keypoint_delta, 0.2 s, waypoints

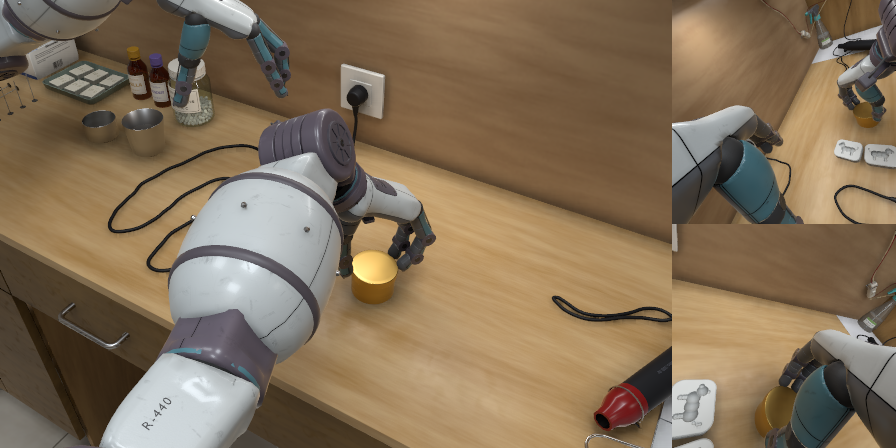R 53 634 666, -6 100 2, 93 5 38, 60, tips 20 15 153, 30 94 154, 6 97 155. L -153 468 843, 0 100 0, -97 0 -24, 119, tips 22 14 152, 30 -130 154, 6 -130 154. Camera 691, 0 65 76, 100 0 0

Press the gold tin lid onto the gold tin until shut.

R491504502528504501501496490t500506500i500497500m500497499 L500500500
